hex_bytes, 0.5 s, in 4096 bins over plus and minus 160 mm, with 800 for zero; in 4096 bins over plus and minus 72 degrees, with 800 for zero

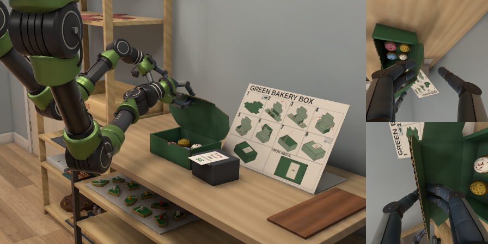R 30 389 1631, 72 37 59, -30 93 -22, 3, tips 0 -15 146, 12 5 145, -12 5 145. L -69 388 1800, 63 77 -11, 48 -28 83, 44, tips 0 31 146, 12 -30 146, -12 -30 147. Base. Camera 614, 0 28 96, 100 -1 0

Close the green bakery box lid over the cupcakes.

8DB6A95F67717C384F9618006C67F880091C8118009138117FD7F683B7FE7FD803A69800800800800800800800800800800800800
